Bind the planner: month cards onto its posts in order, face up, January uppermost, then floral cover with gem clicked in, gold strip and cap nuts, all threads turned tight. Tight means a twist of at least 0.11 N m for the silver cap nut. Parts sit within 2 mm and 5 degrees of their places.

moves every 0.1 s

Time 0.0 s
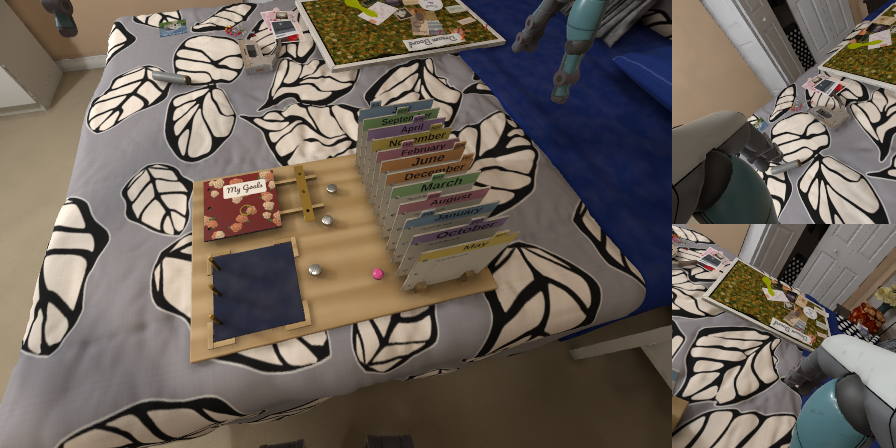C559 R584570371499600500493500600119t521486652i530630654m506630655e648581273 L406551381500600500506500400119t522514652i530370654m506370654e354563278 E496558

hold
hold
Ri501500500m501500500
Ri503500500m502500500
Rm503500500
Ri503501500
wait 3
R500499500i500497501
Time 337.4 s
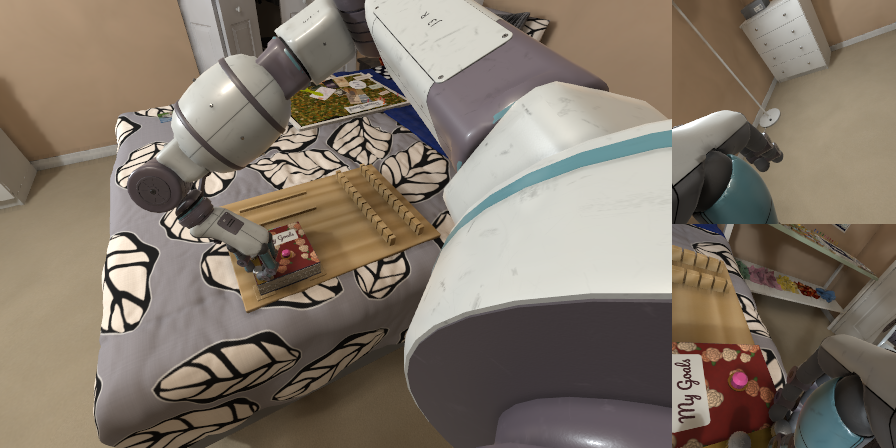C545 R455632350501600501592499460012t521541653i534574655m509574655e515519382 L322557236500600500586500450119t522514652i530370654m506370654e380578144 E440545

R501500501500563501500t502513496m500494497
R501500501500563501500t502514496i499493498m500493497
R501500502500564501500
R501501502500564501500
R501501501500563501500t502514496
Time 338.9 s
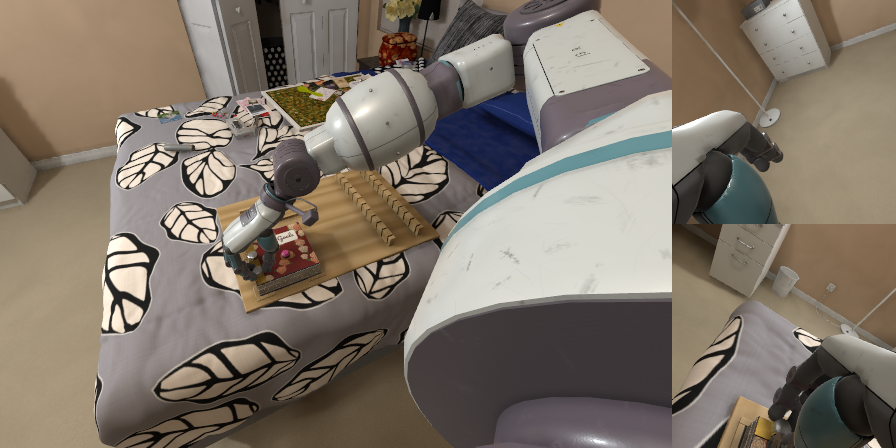C545 R456633350501600500404501474011t522542653i535574655m509574654e580532380 L321557236500600500586500450119t522514652i530370654m506370654e380579144 E440545

R500500501501527500500
R500500501501527500500
R500500501501527501500
R500500500501529501500
R500500500501531500500
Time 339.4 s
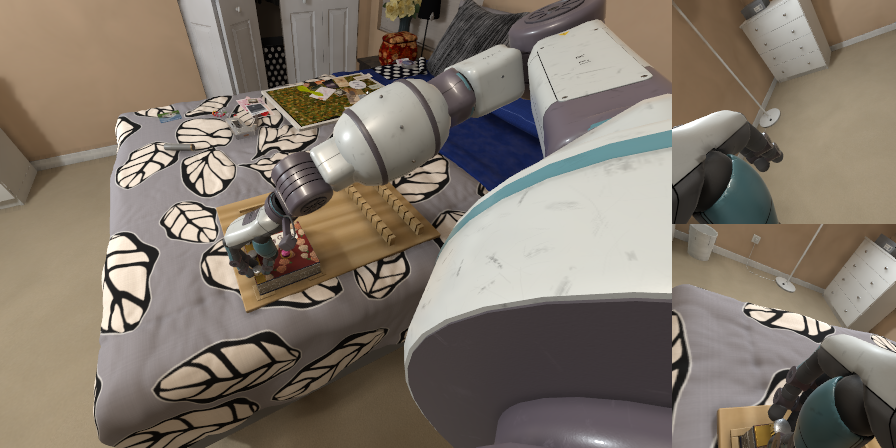C545 R456632350501600500403501523011t522542653i535574655m509574654e583534379 L322557236500600500586500450119t522514652i530370654m506370654e380578145 E440545

R500500500501534500500
R500500500501535500500
R500500500501539500500e457491512
R499500500501543500500
R499500500501548500500
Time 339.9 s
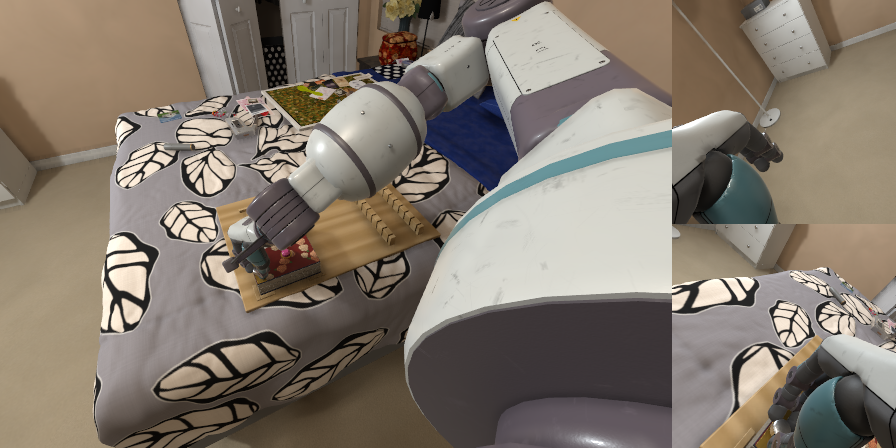C545 R456632350500600499439501579011t522541654i535573655m509573654e566530384 L322557236499600500586500450119t522514652i530370654m506370654e380578145 E440545

R498500500501552499500
R498500500501555499500
R498500500501559498500
R499500499501559498500t502512496i498495498m499496498e435506497
R499499499501541498500t501505499i499498500m500498500
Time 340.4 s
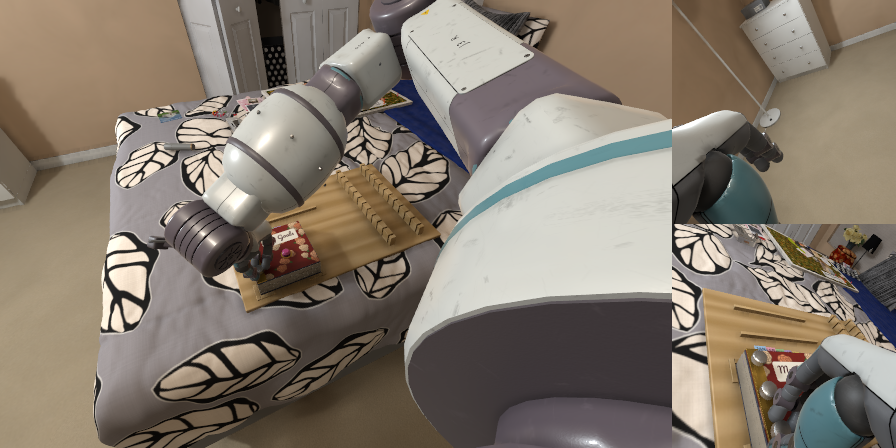C545 R456632349499600500532501595011t521541653i534573655m509573654e530528386 L322557236500600500586500450119t522514652i530370654m506370654e380578145 E440545

R500500500501519498500t501500500i500501500m501500500
R500499500t500499500m501500500
Ri500501500m500501500
Rt501500500i500501500
Rt500498500i500503500m500503499
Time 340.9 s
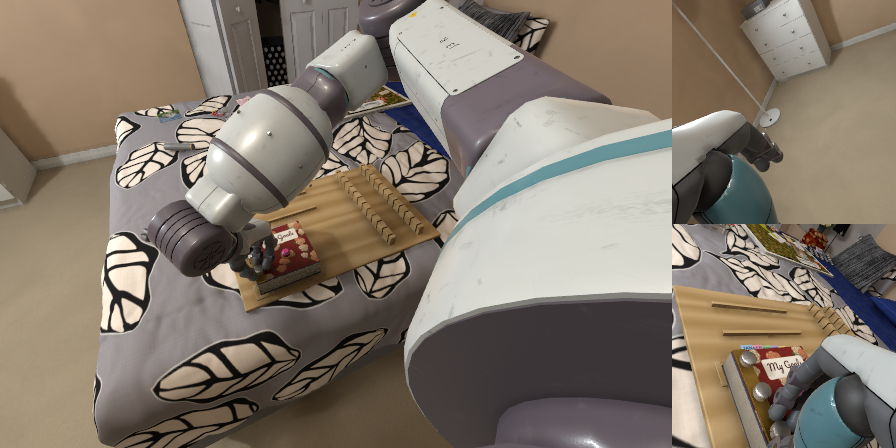C545 R456632349501600500540499592016t521539654i534575655m510575655e525529385 L322556236500600500586500450119t522514652i530370654m506370654e380578145 E440545

Rt500494499i500507499m500507499
Rt500495499m499508499
Rt500498500i500504500m499504500
Ri499501500
R500501500499487500500t500501500
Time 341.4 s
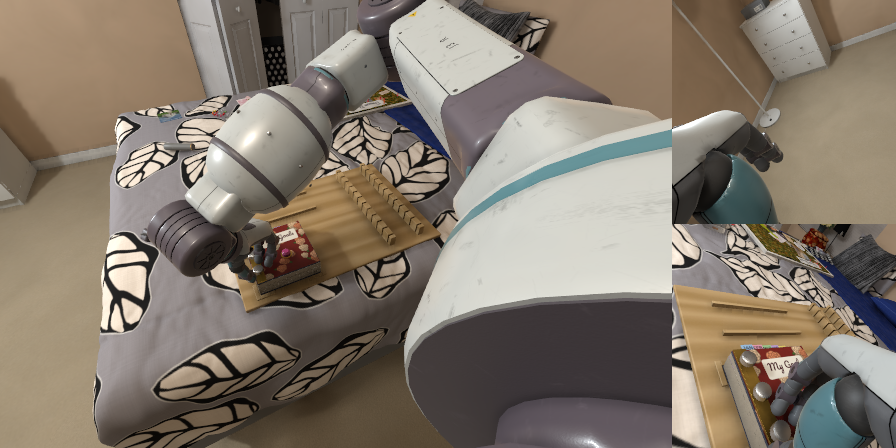C545 R456632349501600500538500592026t521535654i534581654m509582654e525529385 L322556236500600500586500450119t522514652i530370654m506370654e380578145 E440545

R501501501499464500500m500499500
R503500501499446500500e556497504
R503499501499441501500
R503500501499443501500
R501500501499447501500
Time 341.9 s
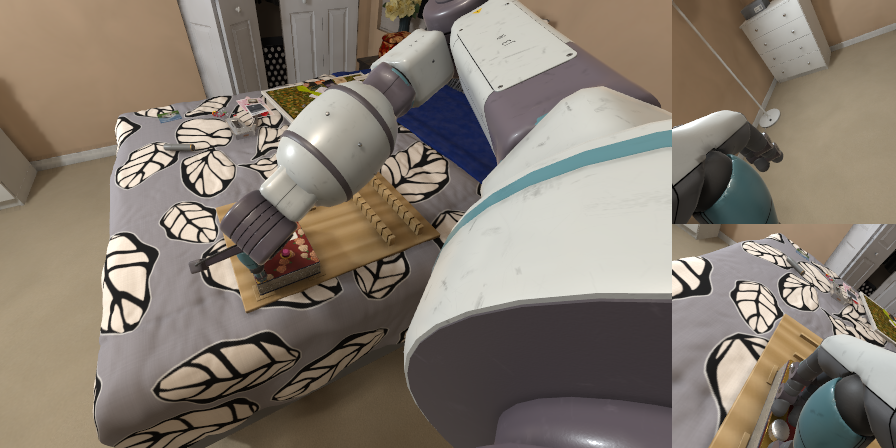C545 R456633350502600500451501587025t521535653i533581654m509581654e550528386 L322557236500600500586500450119t522514652i530370654m506370654e380579144 E440545

R501500500499450501500
R500500500498454502500m501501501
R500501501498460502500
R500501502498463501500
R500501501498465500500e531512490
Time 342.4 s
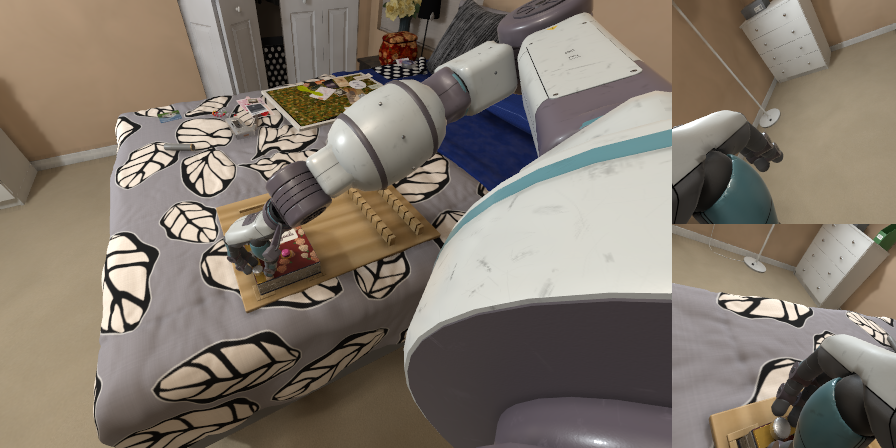C545 R457633350502600500405502531025t521535653i533581654m509581655e579533380 L322557236500600500586500450119t522514652i530370654m506370654e380578144 E440545

R500500501498469501500
R500500501499472501500
R500500501499473501500
R499500500499474500500
R499500501499474500500
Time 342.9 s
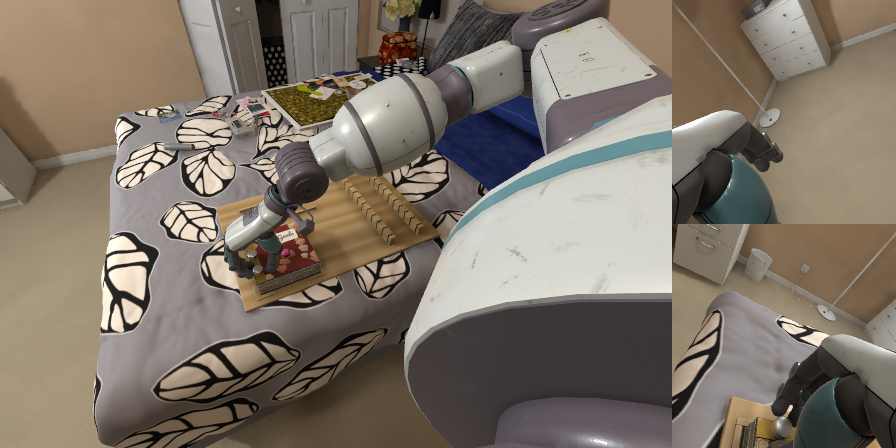C545 R456632350501600501402501482025t521535653i533581654m509581655e584534379 L322557236500600500586500450119t522514652i530370654m506370654e380578144 E440545

R499500501499474500500
R500501501498474500500
R499499500498474500500
R499500500499474500500
R499500500500471500500e476496507
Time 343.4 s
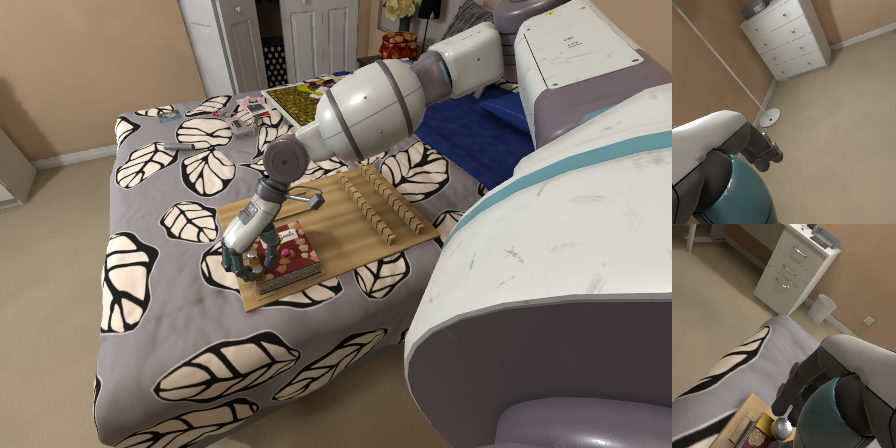C545 R456632351500600500420500440025t521535653i533581654m509581655e576528381 L322557236500600500586500450119t522514652i530370654m506370654e380578144 E440545

R499501500499467499500
R499500500499463499500
R499501500499459499500
R499500500499450500500
R499500500499442499500
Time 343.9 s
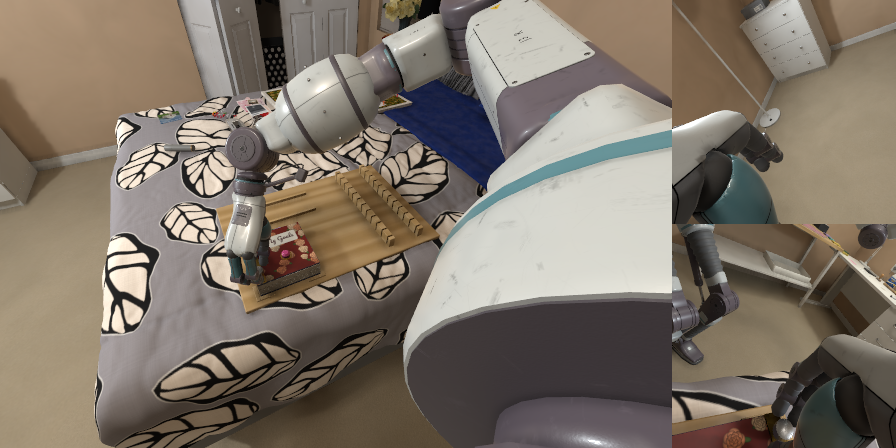C545 R456634350500600499483499402025t521535653i533581654m509581655e556526385 L321558236500600500586500450119t522514652i530370654m506370654e380579144 E440545

R498500500500438499500
R498500500500437499500
R499500500500436499500
R500500500501436499500
R500499500501437499500
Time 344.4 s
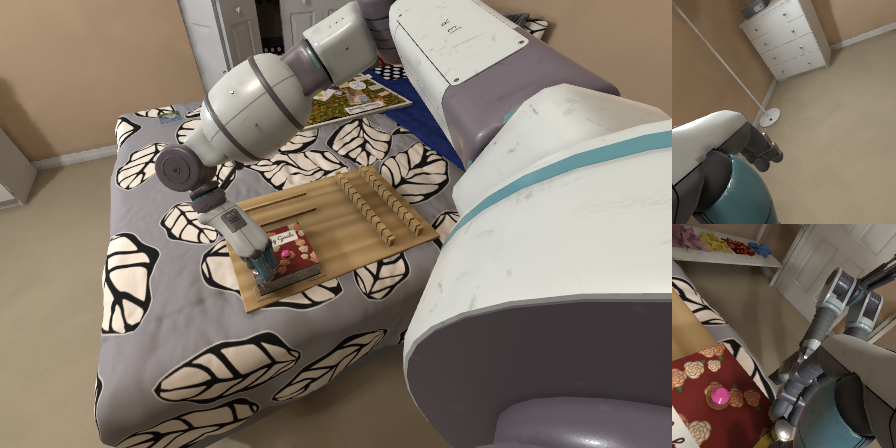C545 R456634350499600498581500441025t521535653i533581654m509581655e524522384 L321558236500600500586500450119t522514652i530370654m506370654e380579144 E440545

R500499500501437499500t500502500i500499500m500497500
R500499500501437499500t500504500i500496500m500495500
R500499500502444500500t500504500m500495500
R500499500502466500500t500504500i500496500m500495500
R500500501t500501500i500496500m500495500
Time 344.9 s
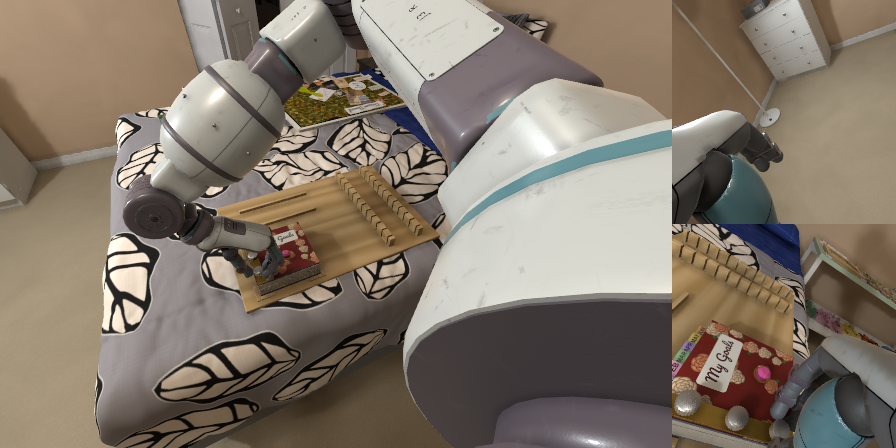C545 R456633350501600499598500521016t522539653i533577654m509575655e509516380 L321558236500600500586500450119t522514652i530370654m506370654e380579145 E440545

Rt500499500i500496500m500495500
R500500502501500500500i500496500m500494500
R500500501501507500500t500502499i500501500m500499499
R499500501501529500500t501508498i500500499m499498498
R499501501501551500500t501513497i499497499m499496497
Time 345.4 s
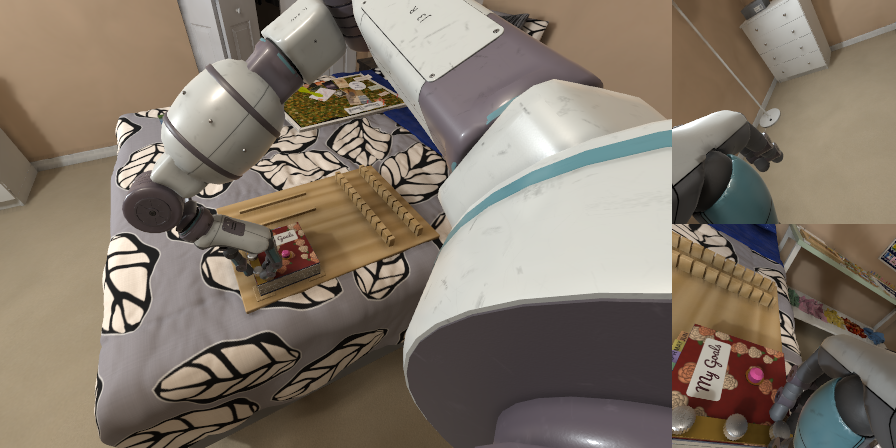C545 R456634350501600500600499506015t521538653i533575654m509572655e510516380 L321558236500600500586500450119t522514652i530370654m506370654e380579144 E440545

R499501502501561500500t501514496i499495498m499494497
R501501503500563500500t502512497
R502500503500564500500t502510497i499494498
R502500502500564500500m500494498
R502501502501563501500
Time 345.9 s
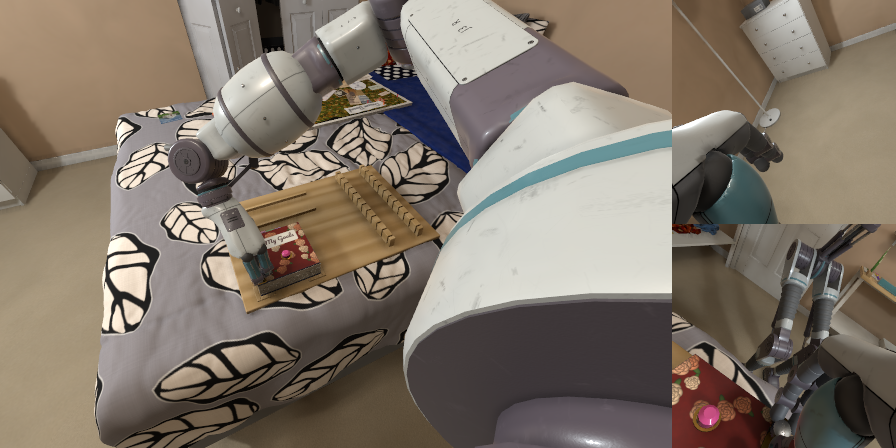C545 R455634350502600500542500409011t520541652i533574654m509572654e529522385 L321558236500600500586500450119t522514652i530370654m506370654e381579144 E440545

R502501502501563501500
R503500502500564501500
R503500502500561501500
R503500501500553501500
R502501501500545501500
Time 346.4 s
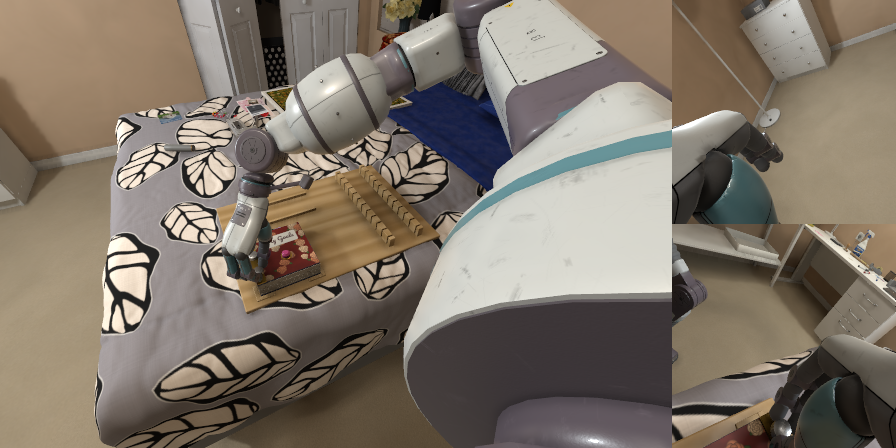C545 R455634351502600500445501417011t520541652i533575654m509572654e561526384 L321558236500600500586500450119t522514652i530370654m506370654e380579144 E440545

R502501501500540501500
R502500500501534501500
R502500500501529501500e529508493
R502501500501527501500
R502501500500526501500
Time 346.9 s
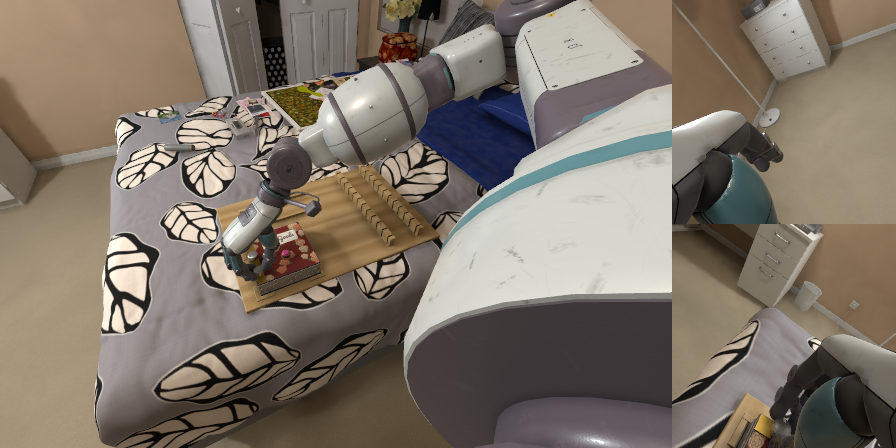C545 R456633351502600500409501458011t521542652i534575654m509572654e577528381 L321558236500600500586500450119t522514652i530370654m506370654e380579144 E440545

R502500500501526501500
R502500500501526500500e517514495
R501500499501526500500
R501500500501527500500
R501500500501527501500
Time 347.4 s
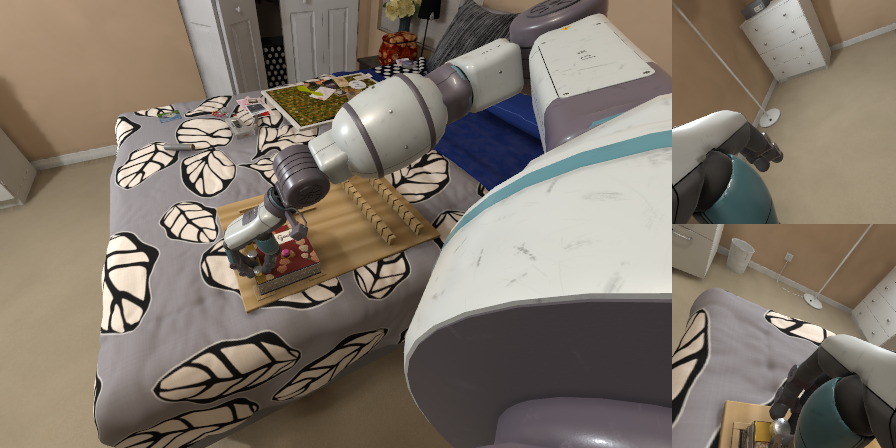C545 R456633350502600499400502502011t521542652i534575654m509571654e583533379 L322557236500600500586500450119t522514652i530370654m506370654e380578144 E440545

R501500500501528501500
R501500500501531500500
R500500500501534500500
R500500499501535501500
R500499499501539501500e457491511
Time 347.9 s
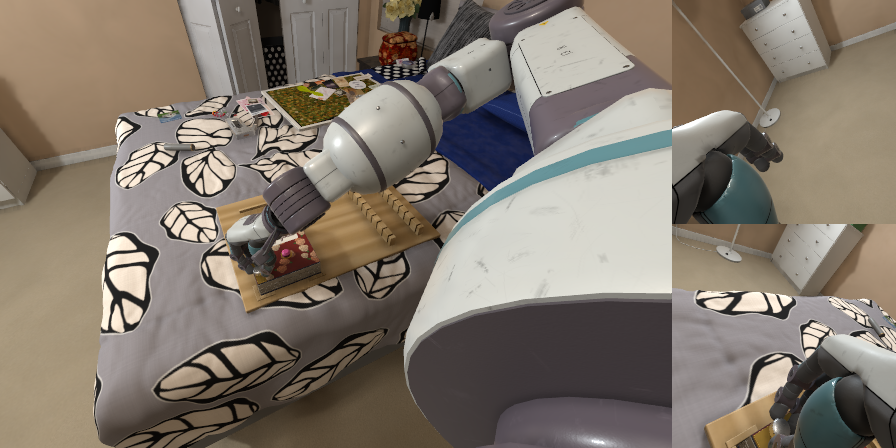C545 R457633350501600499414501550011t522541652i534575654m509571654e576531381 L322557236500600500586500450119t522514652i530370654m506370654e380578144 E440545

R499499499501544500500
R499500499501548499500
R499500499502553499500e418492509
R498500500502557499500
R498500500502560498500
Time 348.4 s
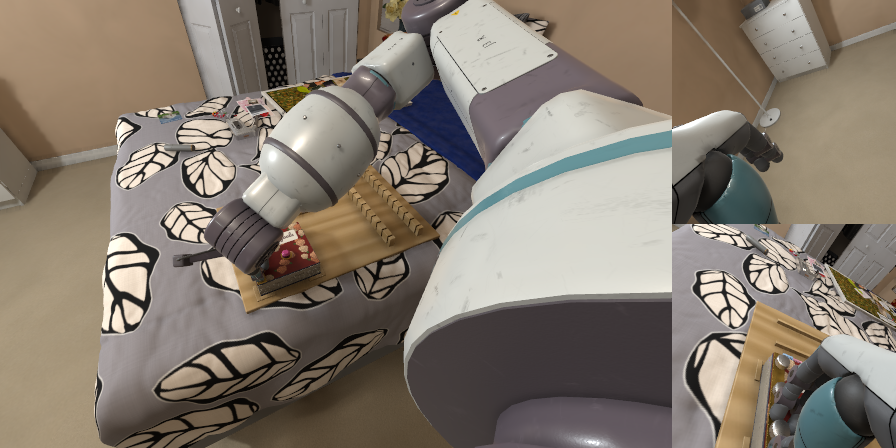C545 R456634350499600499494501600011t521540652i533574654m509570654e543528386 L321558236500600500586500450119t522514652i530370654m506370654e380579144 E440545

R498499500501558498500t502508499i499495499m500497499
R498499499501539498500t501503500i500499500m500499500
R499499500501518498500t501501500i500501500m500501500
Rt501500499i500502500
Ri500502500m500501500
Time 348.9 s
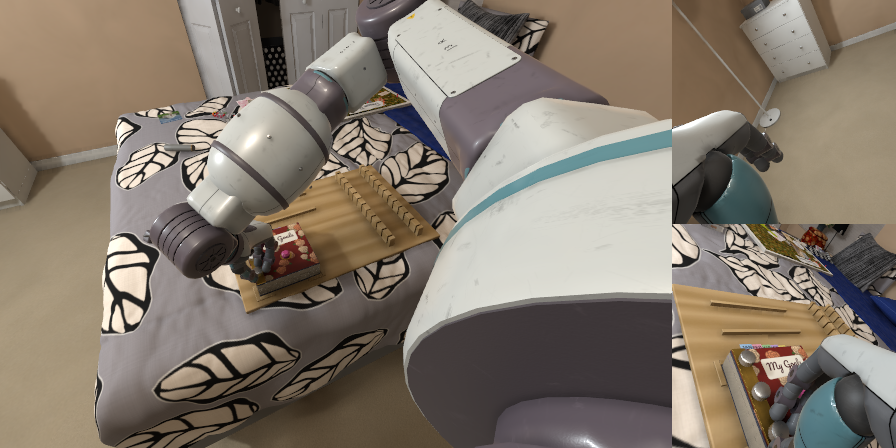C545 R456633350501600500540500592015t521538653i534575654m509571654e525529385 L321558236500600500586500450119t522514652i530370654m506370654e380579144 E440545

Rt501500499i500502500m500502500
Rt501498500i500503500m500504500
Rt501498500i500503500
Rt501498500
R500501500500488500500t500499500
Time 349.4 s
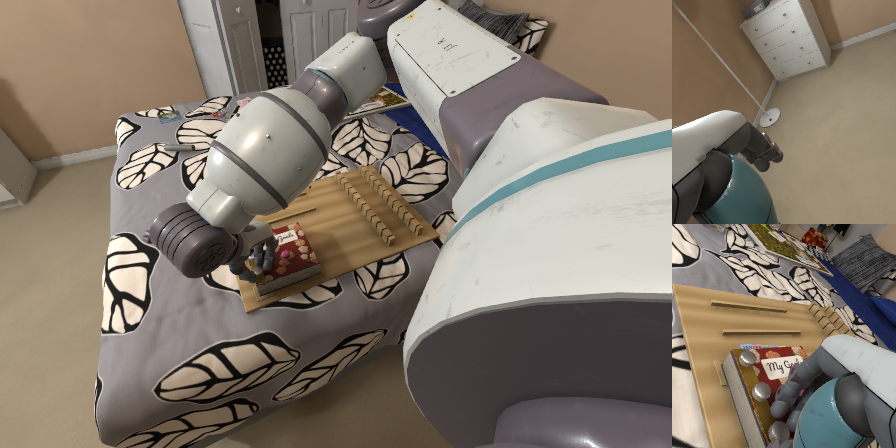C545 R456633350501600500539500592021t522536653i534579654m509575654e524529385 L321558236500600500586500450119t522514652i530370654m506370654e380579144 E440545

R499501500499465500500i500501500m500503500e529498503
R500500500499448501500m500505500
R502499500499441501500i500501500m500505500
R503499500499442501500
R502500500499445501500
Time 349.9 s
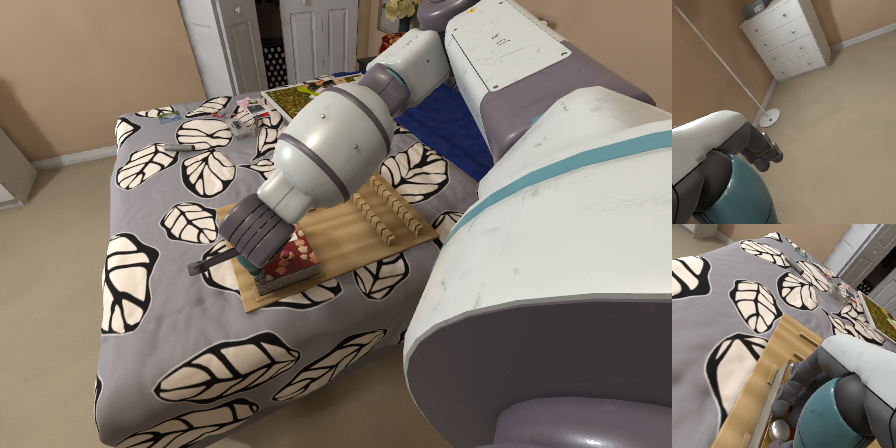C545 R456634350502600500460501592024t522535653i534580654m509580654e548527386 L321558236500600500586500450119t522514652i530370654m506370654e380579144 E440545

R501500500499449501500i500501500
R500501500498454501500
R500502501498458501500m501503501
R500502501498461501500t500500501e544515488
R500501501498466501500m500503501
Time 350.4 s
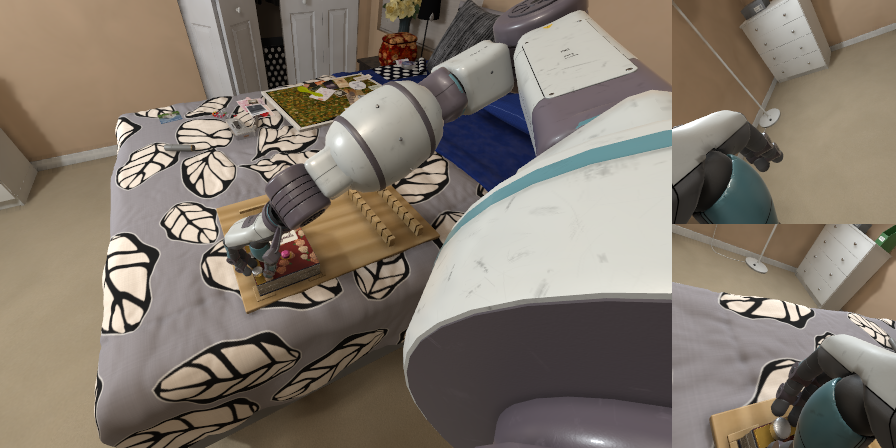C545 R456634350502600501405502530025t522535653i534581654m510581654e578532381 L321558236500600500586500450119t522514652i530370654m506370654e380579144 E440545

R500500501498470501500m500500501
R500500501498471501500m500499500
R499500500498471500500m500499500
R499500500498473500500
R499500501499475500500
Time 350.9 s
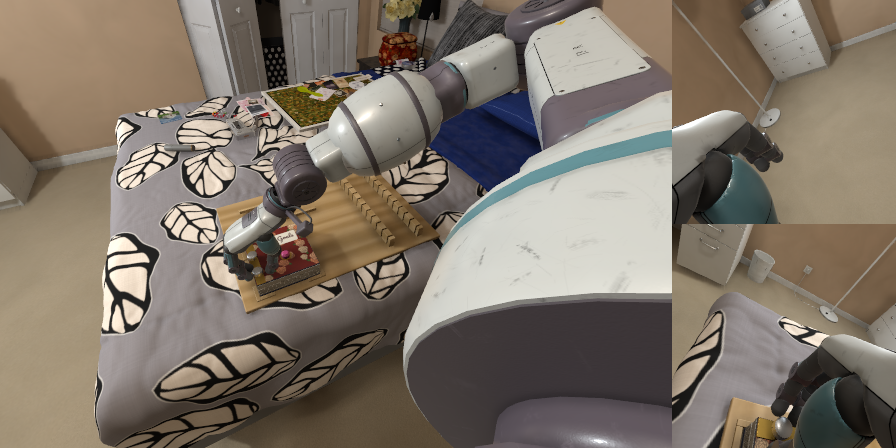C545 R456634350501600500402501481025t522535654i534581654m509581655e581531380 L321558236500600500586500450119t522514652i530370654m506370654e380579144 E440545

R500500501499476500500
R499499501499476500500
R499500501499476500500e487500504
R499500500499473500500e487507505
R500501500499469500500
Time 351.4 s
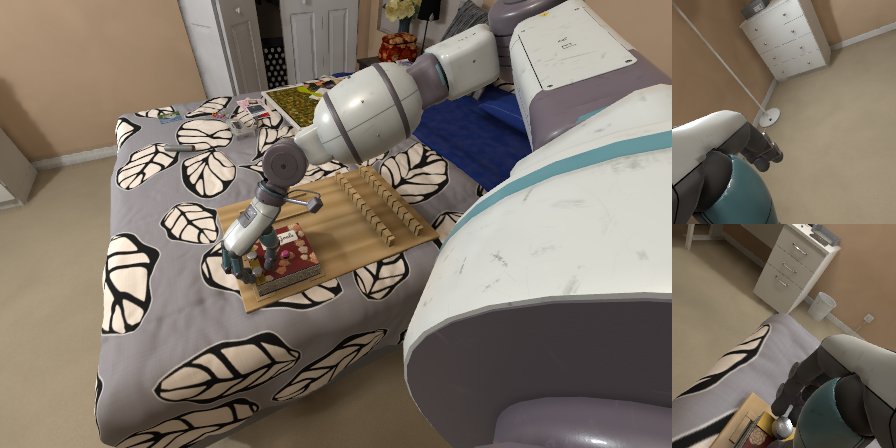C545 R456634351501600500420501440025t522535654i534581654m509581655e574529382 L321559236500600500586500450119t522514652i530370654m506370654e380580144 E440545

R499499500499467500500
R499501500499464500500
R499500500499457499500
R499500500499450499500
R498500500499445499500
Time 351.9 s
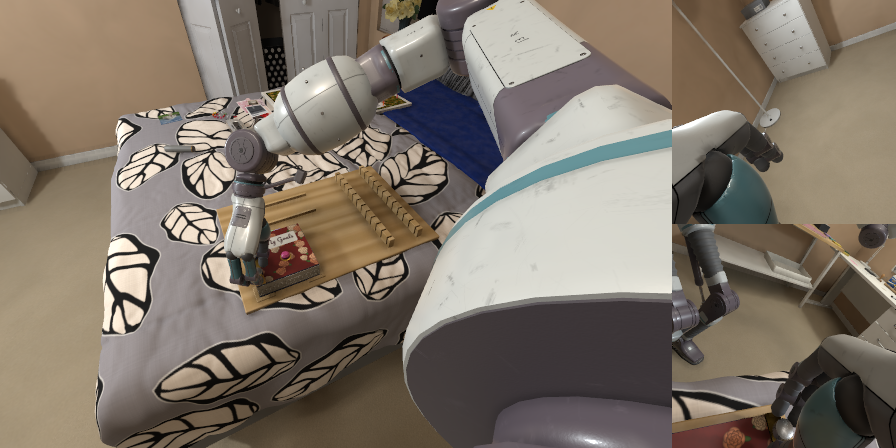C545 R455635351500600500482500402025t522535654i534581654m509581655e555527385 L321559236499600500586500450119t522514652i530370654m506370654e380579144 E440545

R498500500499442499500
R499500499500441499500
R500500499501440499500
R500500500501440499500
R499500500501440499500t500503500i500499501m500497500
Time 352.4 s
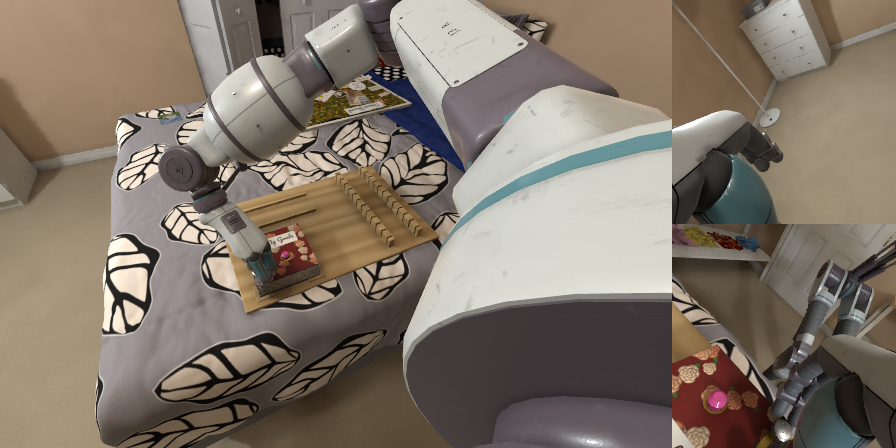C545 R455635350499600499569499427025t522535654i534581654m509581655e525523384 L321559236500600500586500450119t522514652i530370654m506370654e381579144 E440545

R500500500501441499500t500506500i500496501m500495500
R500499500501446499500m500495500
R500499501502466499500t500506500i500493500m500494500
Rt500500499i500493500m500494500
R501500502502498500500i500493499m500494499
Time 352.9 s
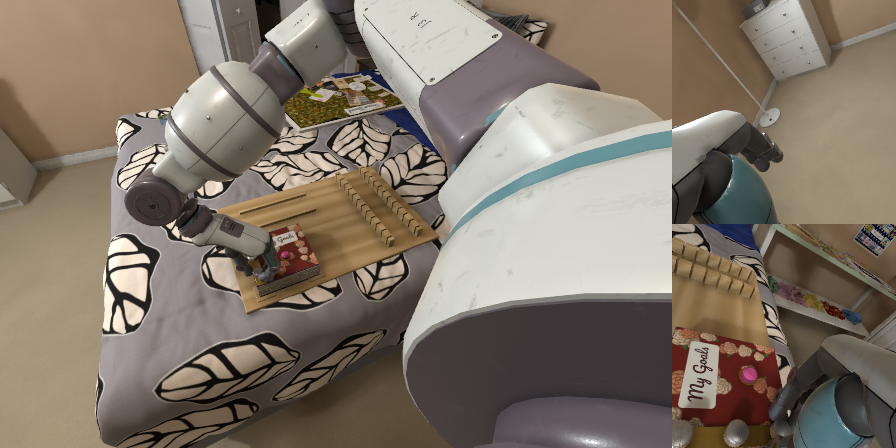C545 R455635350501600499600499490014t522539654i534574656m509573655e511518381 L321559236500600500586500450119t522514652i530370654m506370654e381579144 E440545

Rt500504499i500497499m500499499
R500500501500505500500t500511498i499497499m500498499
R499500501501525500500t501516496i499496498m499497498
R500500501501546500500t501517496i499494498m499494498
R501500502501557500500t502515496m499493497
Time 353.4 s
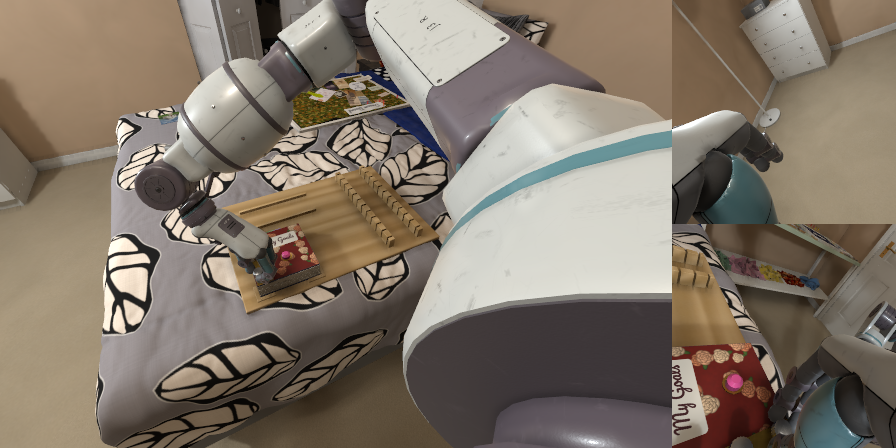C545 R455635350501600501587499450011t521541653i534573655m509573655e515520382 L321559236500600500586500450119t522514652i530370654m506370654e381579144 E440545

R501500502500559500500i498493498
R501500501500559501500
R501500501500560501500
R502500501500560501500
R502500501500559501500e570514500
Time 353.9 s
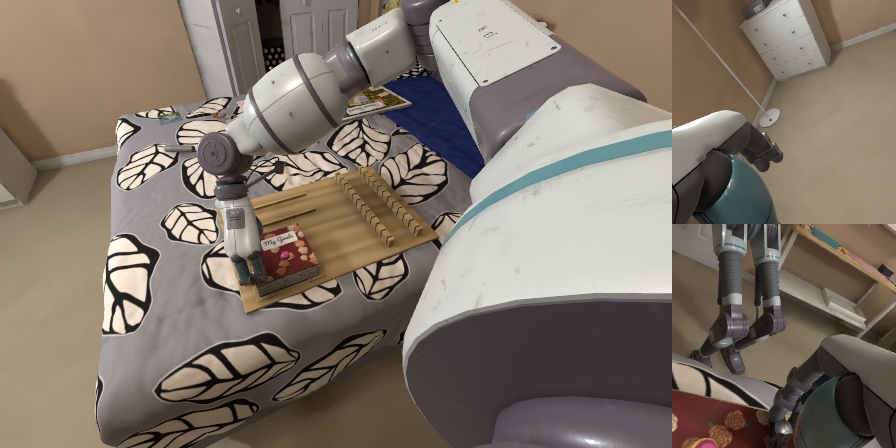C545 R455635350502600500501500400011t521542653i534573655m509573655e541524386 L321559236500600500586500450119t522514652i530370654m506370654e381579144 E440545

R502500501500557501500
R501500501501554501500
R501500501501547501500
R501501500501539502500
R501501501501533502500
